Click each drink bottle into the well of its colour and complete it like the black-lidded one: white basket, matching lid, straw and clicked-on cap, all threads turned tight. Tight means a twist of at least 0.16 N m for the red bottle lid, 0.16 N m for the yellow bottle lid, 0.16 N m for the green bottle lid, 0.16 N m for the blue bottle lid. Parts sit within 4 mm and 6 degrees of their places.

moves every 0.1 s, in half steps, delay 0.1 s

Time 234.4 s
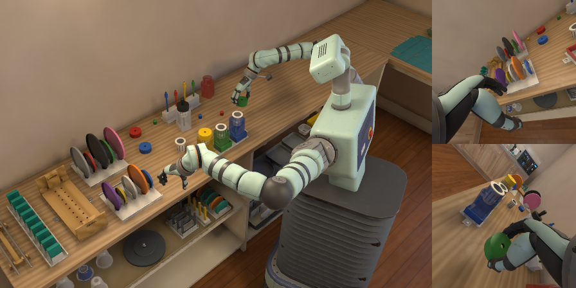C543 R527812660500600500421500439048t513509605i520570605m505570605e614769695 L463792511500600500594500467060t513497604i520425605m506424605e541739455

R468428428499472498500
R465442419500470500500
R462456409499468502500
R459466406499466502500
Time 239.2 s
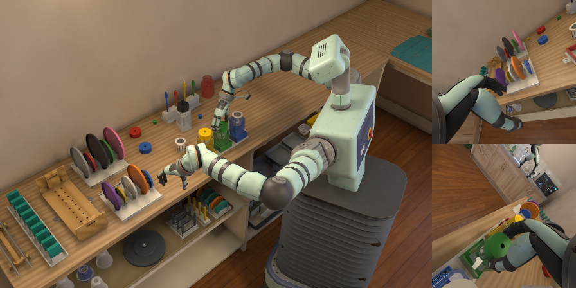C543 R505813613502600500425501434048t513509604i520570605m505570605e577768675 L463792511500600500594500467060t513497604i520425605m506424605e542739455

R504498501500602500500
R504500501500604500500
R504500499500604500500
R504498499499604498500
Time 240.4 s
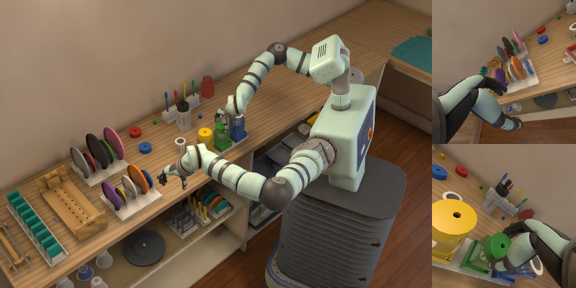C543 R505813613498600498460501592050t512508605i520571605m505571605e561745646 L463792511500600500594500467060t513497604i520425605m506424605e541739456

R504498499499504498500t500499500i499502500m500502500
R502498499501498498500t500498500i499502500m500502500
R500498500503490497500t500494500i500506500m500505500
R501498502504470499500t501493500i500506500m500507500
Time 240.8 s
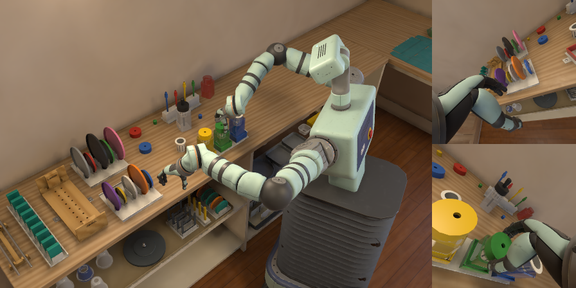C543 R505813613500600499458501591056t512505605i520574605m505574605e561745646 L463792511500600500594500467060t513497604i520425605m506424605e542739455

R502496501500450500500t501495500i500504500m500504500
R504496501498426501500i500501500
R504498501500408500500
R502498501501400502500
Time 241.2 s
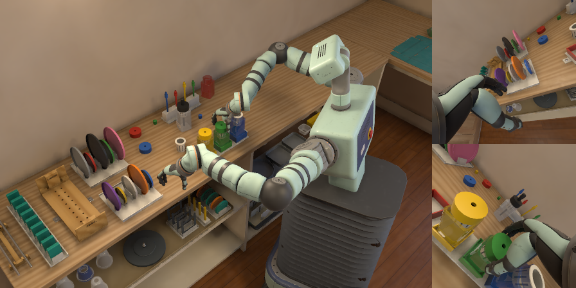C543 R505813613501600500418501557065t513501605i520578605m505578605e566752659 L463792511500600500594500466060t513497604i520425605m506424605e542739455

R502496501498398501500
R502496501498398501500
R502498501499398502500
R502498501499398502500
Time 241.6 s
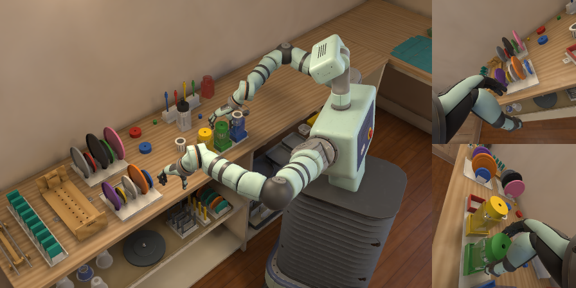C543 R505813613501600500401501484065t513501605i520578605m505578605e576762674 L463792511500600500594500466060t513497604i520425605m506424605e542739455

R501496502498398501500
R501496502498398501500
R500496500498398501500
R500496500498398501500
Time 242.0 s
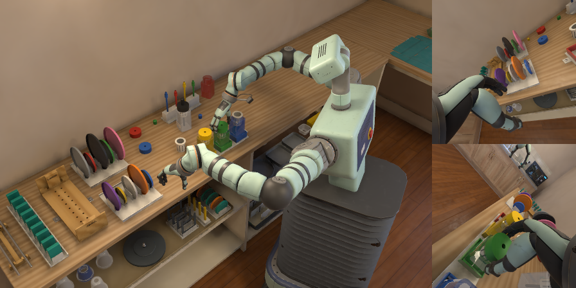C543 R505813613501600500441501420065t513501605i520578605m505578605e576770674 L463792511500600500594500467060t513497604i520425605m506424605e542739455

R502498499499402502500t500503500i500497500m500497500
R504498499501416502500t500505500i500494500m500495500
R504496499500438500500m500495500
R504496501500466500500t500505500i500494500m500495500
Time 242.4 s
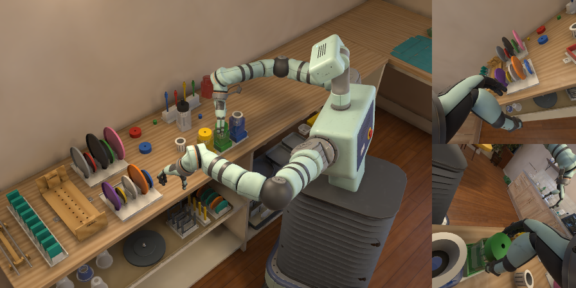C543 R504813613500600499499499400057t513504605i520573605m505574605e569774664 L463792511500600500594500467060t513497604i520425605m506424605e542739455

Rt500505500i500495500m500495500
Ri500495500m500495500
R502496501500504500500t500499500i500499500m500495500
R502496499500524500500t500504500i500498500m500498499
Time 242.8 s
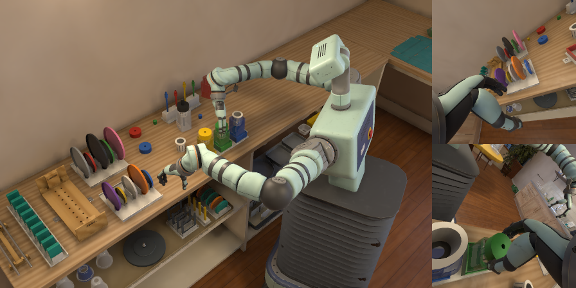C543 R505813613500600499503499400051t513506605i520570605m505570606e568773663 L463792511500600500594500467060t513497604i520425605m506424605e542739455

R502498501500548500500t500512500i500494500m500495499
R503498503500574500500t501520498i499491499m500493498
R504496501500594500500t501521497i499491499m500492498
R504498501500600500500t502520497i499490499m500490498
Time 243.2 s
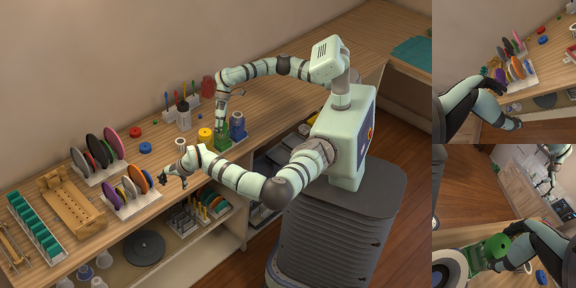C543 R505813613501600500452501412048t512508605i520569605m505570605e575771673 L463792511500600500594500467060t513497604i520425605m506424605e542739455

R504498501500600500500i499489499
R504496499500600500500
R504496499498602501500
R504498499501602502500
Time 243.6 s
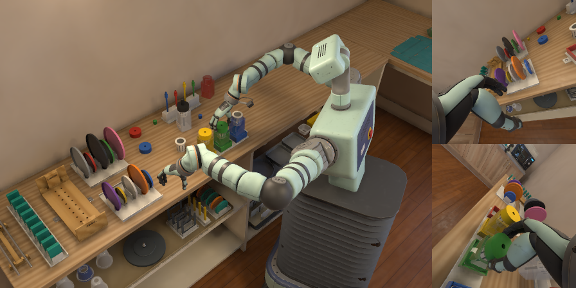C543 R505813613501600500405501470048t512509604i520569605m506570605e577761675 L463792511500600500594500467060t513497604i520425605m506424605e542739455

R504498499500602500500
R504498499500604500500
R502498499502602499500
R504498499502602499500
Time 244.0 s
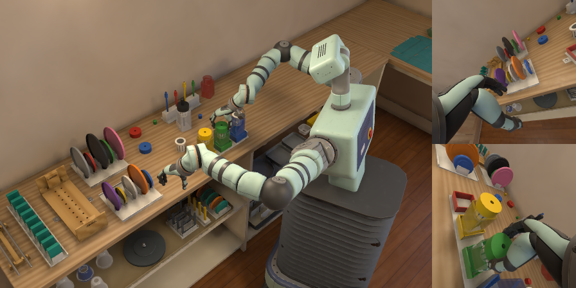C543 R505813613500600499411501545048t512509604i520569605m506570605e568753663 L463792511500600500594500467060t513497604i520425605m506424605e542739456

R504498499502600499500t504519497
R502498499502584499500
R504496499501562498500
R504496501501534498500
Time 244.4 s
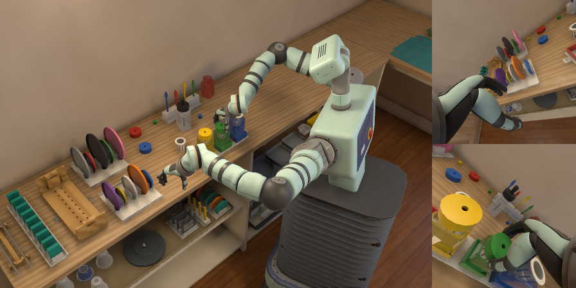C543 R505813613499600499454501589048t513509604i520569605m506570605e561745647 L463792511500600500594500467060t513497604i520425605m506424605e542739456

hold
hold
R502496499500502500500t502515499i499492500m499492499
R502496499500506500500t500505500i500497500m500497500
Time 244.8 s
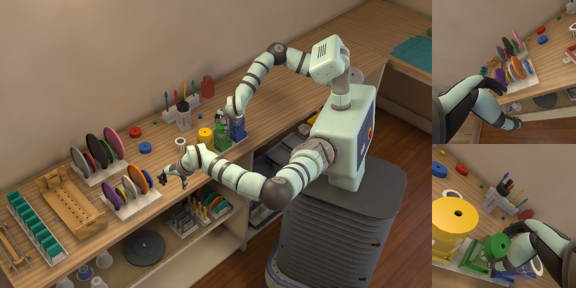C543 R505813613500600500458500591048t514508604i520569605m505569605e561745645 L463792511500600500594500467060t513497604i520425605m506424605e542739455

R502498499500506500500t500499500i500501500m500501500
R504498499500500500500t500499500i500501500
R504496499500474500500t501498500i500502500m500502500
R502498501500446500500t500498500i500502500m500502500
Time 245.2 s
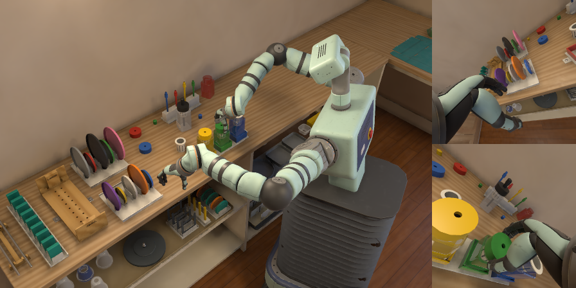C543 R505813613500600500453500588053t513507604i520572605m505572605e561745646 L463792511500600500594500467060t513497604i520425605m506424605e542739455

R502498501500422500500t500494500i500505500m500505500
R502496501500406500500i500506500m500507500
R504496501498400501500i500504500m500505500
R504498501498398501500m500502500
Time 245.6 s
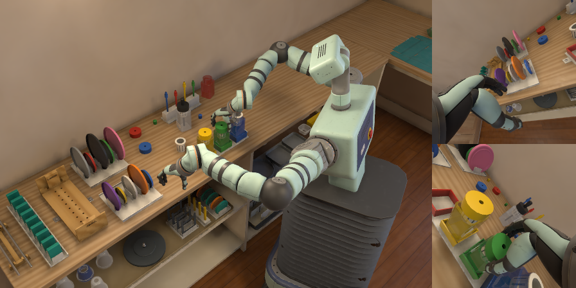C543 R505813612501600500409501541064t513501604i520577605m505578605e568754664 L463792511500600500594500466060t513497604i520425605m506424605e542739455

R503498503500398500500
R501498504501398502500
R501496502499398502500
R502496501498398501500
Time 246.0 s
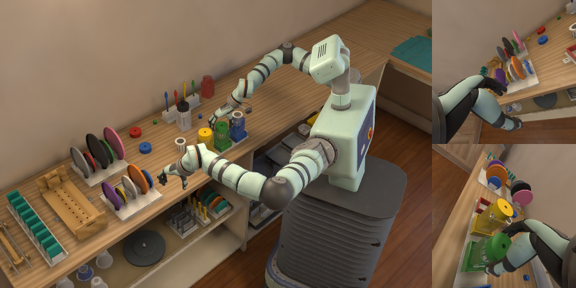C543 R505813613500600501406501465064t513501604i520577605m505578605e577763675 L463792511500600500594500467060t513497604i520425605m506424605e542739455

R501498502498398501500
R500498500498398501500
R502498499498398501500
R502496499498400501500t499503500i500498500m500497500
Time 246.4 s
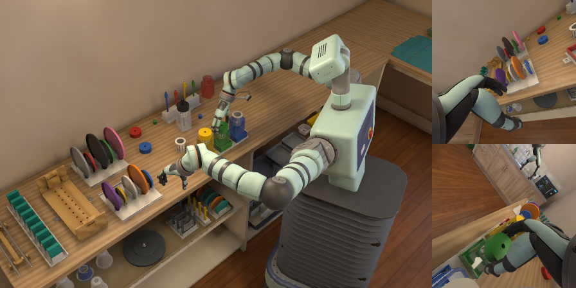C543 R505813613500600500457500410064t513501604i520577605m505578605e575771672 L463792511500600500594500467060t513497604i520425605m506424605e542739455

R502496499500418500500t499506500i500495500m500495500
R504498499500440500500m500495500
R504496501500466500500t500505500i500495500m500495500
R504496501t500505500i500495500m500495500
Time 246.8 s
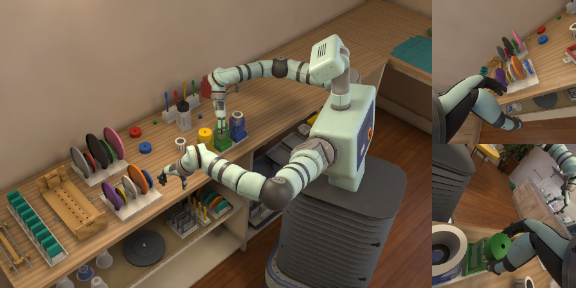C543 R505813613500600499503499400054t512506604i520572605m505573605e568773663 L463792511500600500594500467060t513497604i520425605m506424605e542739455

Rt500499500i500495500m500495500
R502496501501504502500t500499500i500495500m500495500
R502496501501524502500t500504500i499499500m500499500
R502498501500548500500t501513499i499496499m500496499
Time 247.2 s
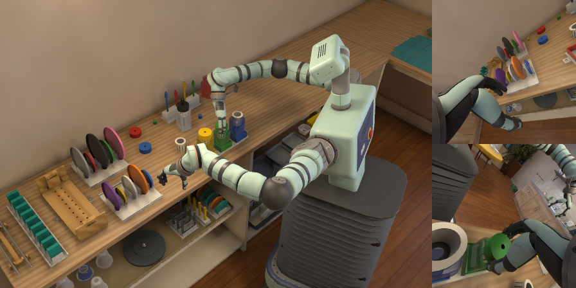C543 R505813613500600500496500400051t512505604i521569605m505569606e569773665 L463792511500600500594500467060t513497604i520425605m506424605e542739455

R503498503500574500500t501521498i499493499m500493498
R503498503500594500500t501521497i499491499m500491498
R502496501500600500500t501521497i499489499m500489498
R504498499498600501500
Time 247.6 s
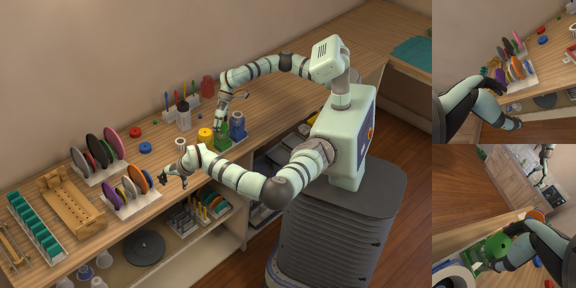C543 R505813613500600501436501423048t513509604i520570605m505570605e577768675 L463792511500600500594500467060t513497604i520425605m506424605e542739455

R504498499498600501500
R504498499498602501500t502520497
R504498499500602500500
R504498499500602500500
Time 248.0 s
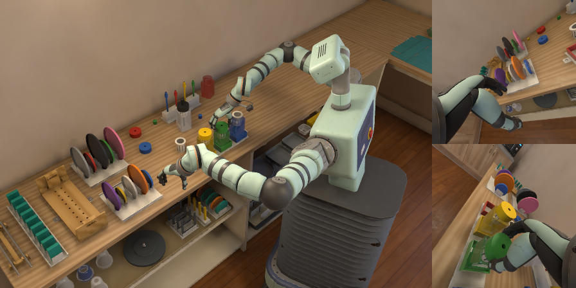C543 R505813613500600500401500488048t511509604i520569605m506570605e575758673 L463792511500600500594500467060t513497604i520425605m506424605e542739455

R502498499500604500500
R504498501500604500500e452454423
R504498501501602498500
R504498499501598498500
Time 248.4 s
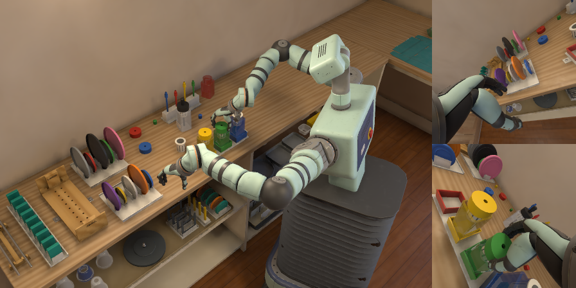C543 R505814613500600499421501561048t512509604i521569605m506570605e566749658 L463792511500600500594500467060t513497604i520425605m506424605e542739455

R504498499502584499500
R504498499502562499500
R504496499501534498500
hold
